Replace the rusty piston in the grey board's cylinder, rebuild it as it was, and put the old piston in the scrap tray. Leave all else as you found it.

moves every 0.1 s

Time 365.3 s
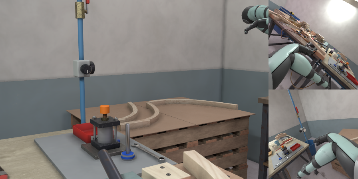C509 R629486574447549431419496559081t513490603i518589604m503590605e654461661 L661535494403516519519497598081t513510603i518411604m503411605e760580513

R501499500 L501499500
hold
Li501500500
R502498501 L501498501m501500500
Li502500500m502500500
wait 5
Rm500499500
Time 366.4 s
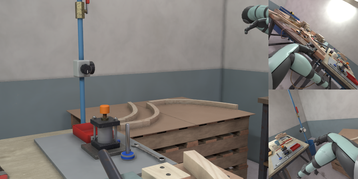C509 R630485574447549431419496559081t513490603i518589604m503590605e654461661 L661535494403516519519497598081t513510603i520411604m505411605e760580513

Ri498500500m500484499
Ri496500500m500463488
Ri496500500m501453468
Ri497500500m502464463
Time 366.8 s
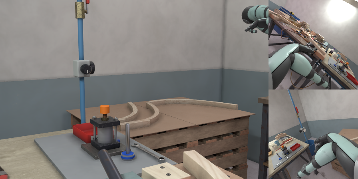C509 R630485574447549431419496559065t513490603i514589604m504546585e654461661 L661535494403516519519497598081t513510603i520411604m505411605e760580513

Rm501483472
hold
Rm500498494
Rm500500496
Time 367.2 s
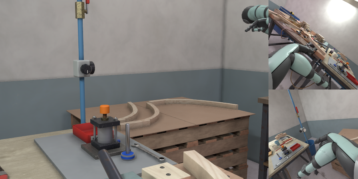C509 R630485574447549431419496559061t513489603i513589604m505537565e654461661 L661535494403516519519497598081t513510603i520411604m505411605e760580513

R501499500499500500500
R500499500496501498500
R499500499491503495500
R497502498486506492500e495507498
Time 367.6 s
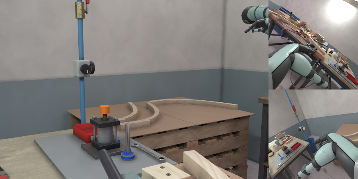C509 R629486574447545428421506562061t513489603i513589604m505537563e654462661 L661535494403516519519497598081t513510603i520411604m505411605e760580513

R495504498480508490500
R493505498474511487500e493512499
R492506498469514483500e492514497
R491509499465517480500e491517498
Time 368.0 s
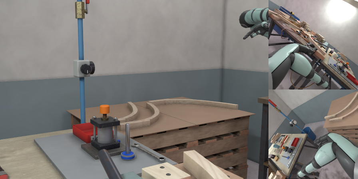C509 R625488572441525423440549563061t513489603i513589604m505537563e651466660 L661534494403516519519497598081t513510603i520411604m505411605e760581513

R490511500462521477500e490519499
R488515502459525474500e490522499
R488518503457529472500e491522499
R489521504456533469500e491524501
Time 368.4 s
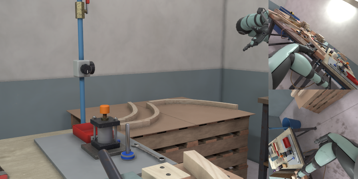C509 R619495574419509442490595529061t513489603i513589604m505537563e647475660 L661535494403516519519497598081t513510603i520411604m505411605e760580513

R490523505455537467500e491526502
R492526506456540465500e493527503
R494528506457543463500e494528504
R497528505459545462500e495529503
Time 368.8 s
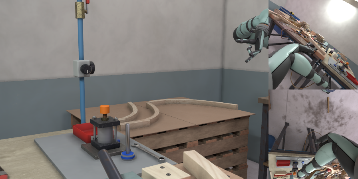C509 R615509577407534487536581454061t513489603i513589604m505537563e644486662 L661535494403516519519497598081t513510603i520411604m505411605e760580513

R499528503462546461500e496530504
R501525502464546460500e498529505
R502522501467546460500e500527507
R502519499470545461500e501526507
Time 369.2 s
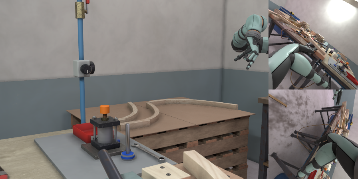C509 R616521579445583511514522404061t513489603i513589604m505537563e643499664 L661534494403516519519497598081t513510603i520411604m505411605e760580513

R502516498473543462500e502525507
R500512498476540464500e502524506
R498508498479536466500e503522506
R497506498482532469500e503519505
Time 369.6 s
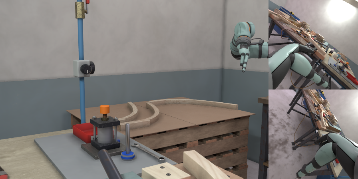C509 R617527577493600498466496406061t513489603i513589604m505537563e644509667 L661535494403516519519497598081t513510603i520411604m505411605e760581513

R497504499486528473500e503515504
R497503500488523478500e503514504
R497501500491518483500
R498501501494513487500e502508502
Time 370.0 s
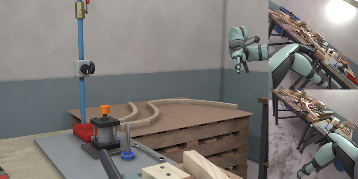C509 R616529576525593474431499427061t513489603i513589604m505537563e645514670 L661535494403516519519498598081t513510603i520411604m505411605e760581513

R499499500496508492500
R500499500
hold
hold
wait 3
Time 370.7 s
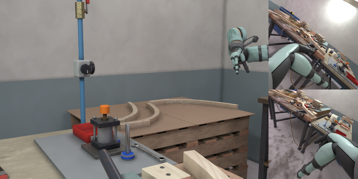C509 R615529576528591471428500431061t513489603i513589604m505537563e646515670 L661535494403516519519497598081t513510603i520411604m505411605e760580513

R502497500
hold
hold
hold
L500498501
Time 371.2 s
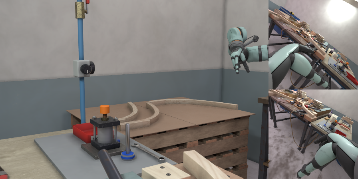C509 R616529576528591471428500431061t513489603i513589604m505537563e646515670 L661534494403516519519498598081t513510603i520411604m505411605e760580513

L495494508499504500500e495497492
L485487523498512500500e486493478
L475481541496521499500e474486463
L472478556493528496500e464476450
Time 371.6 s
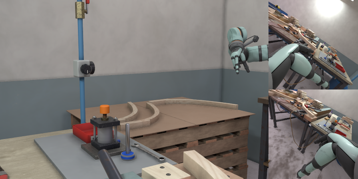C509 R616529576528591471428500431061t513489603i513589604m505537563e646515670 L653529508410519540541501591081t513510603i520411604m505411605e753577505

R501498500 L476480564489532491500e458462441
L484487561485532486500e456447437
L493495549481529482500e459434438
L501502531478523479500e467425445
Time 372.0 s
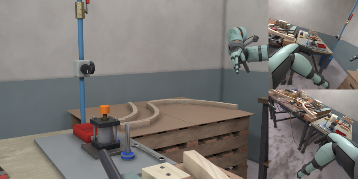C509 R616529576528591471428500431061t513489603i513589604m505537563e646515670 L648527533441549564576507564081t513510603i520411604m505411605e735557480

L507505510478515478500e477422455
L510503494480508480500e487426465
L510500485483503483500e494438476
L509498483488500487500e499454485
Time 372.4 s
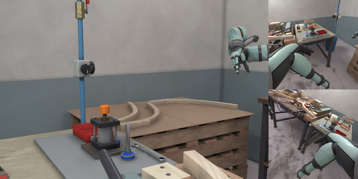C509 R616529576528591471428500431061t513489603i513589604m505537563e646515670 L652529529465578551583502555081t513510603i520411604m505411605e728526465

L506497488493499492500e501473492
L503497495e500489497
hold
hold
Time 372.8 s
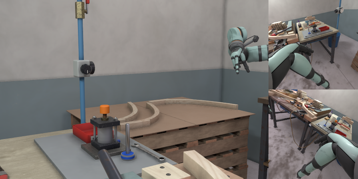C509 R616529576528591471428500431061t513489603i513589604m505537563e646515670 L653529527468582548583500556081t513510603i520411604m505411605e728519463

hold
hold
hold
L503498501
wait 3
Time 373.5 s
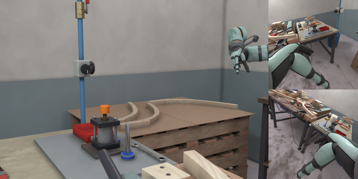C509 R616529576528591471428500431061t513489603i513589604m505537563e646515670 L653529527468582548583500556081t513510603i520411604m505411605e728519462

B502500500
B510500500
L500498500 B522500500
L497500499 B534500500
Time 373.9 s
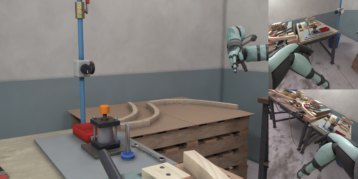C509 R611528574528592471428500431061t513489603i513589604m505537563e641515668 L648528525468582548583500556081t513510603i520411604m505411605e724519461

B544500500
B551500500
B555500499
B556500499
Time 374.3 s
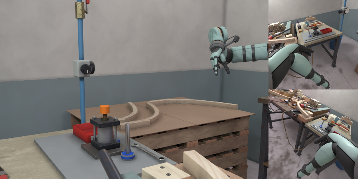C509 R588529565528591471428500431061t513489603i513589604m505537563e621515660 L625529516468582548583499556081t513510603i520411604m505411605e704519453

B554500500
B549501500
B541501500
B530500500
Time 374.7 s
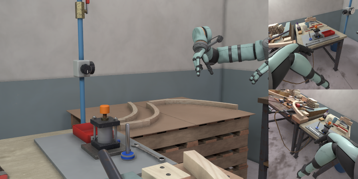C509 R569529558528591471428500431061t513489603i513589604m505537563e602515653 L606529509468582548583499556081t513510603i520411604m505411605e684518445

B519500500
B509500500
B509500500
B520499501
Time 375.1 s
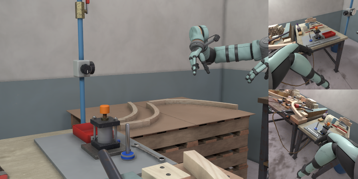C509 R566527557527592471428499431061t513489603i513589604m505537563e596515651 L604528508468582548583501556081t513510603i520411604m505411605e678518442

B534499502
B544499503
B549500503
B548500503
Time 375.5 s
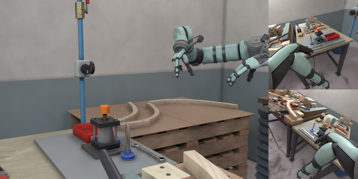C509 R545530548529591471428501430061t513489603i513589604m505537563e578515643 L583530499468582548583499556081t513510603i520411604m505411605e662519436

B542499503
B532499502
B519500501
B509500501
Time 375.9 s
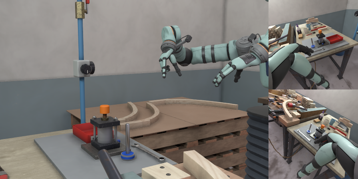C509 R535529543529591471429500430061t513489603i513589604m505537563e565515638 L573529494468582547582500557081t513510603i520411604m505411605e650518431

B513500501
B525500502
B537500503
B542500503
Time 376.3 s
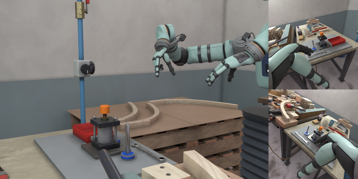C509 R528528539528592471429499429061t513489603i513589604m505537563e555515632 L566528491467582547582500557081t513510603i520411604m505411605e641519427

B540500503
B530500502
B515500501
B509501500
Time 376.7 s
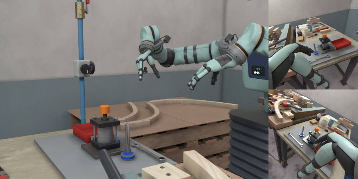C509 R513529532529591472430501429061t513489603i513589604m505537563e542515628 L552529484467582547582499558081t513510603i520411604m505411605e630518421

B517502500
B530503500
B537503500
B535503500
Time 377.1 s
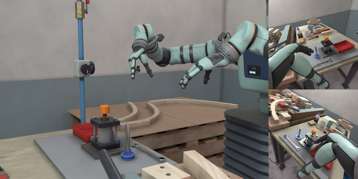C509 R502529526529591472430500429061t513489603i513589604m505537563e532515621 L541529478467582547582499558081t513510603i520411604m505411605e620519416

B523502500
B511501500
B513503498
B525507495
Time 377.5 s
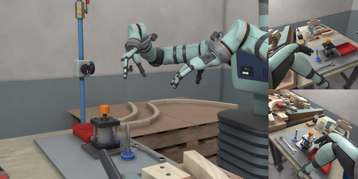C509 R499527524528592471429499429061t513489603i513589604m505537563e525515619 L537527476466582547582501557081t513510603i520411604m505411605e612518412

B536509493
L486508491501500498500 B539509492
L491504494 B534508493
B520505496
